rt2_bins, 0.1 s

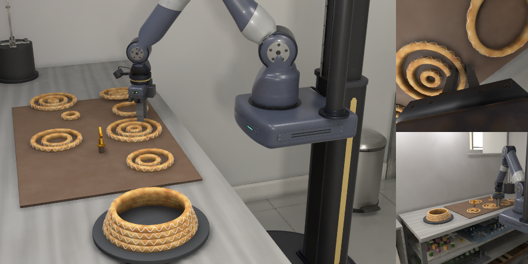R 448 -156 21, 0 0 -100, -50 -87 0, 23. Base. Camera 808 1578 725, -28 -88 -39, -95 30 0

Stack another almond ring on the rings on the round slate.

0 128 128 128 128 128 128 254 128 128 128
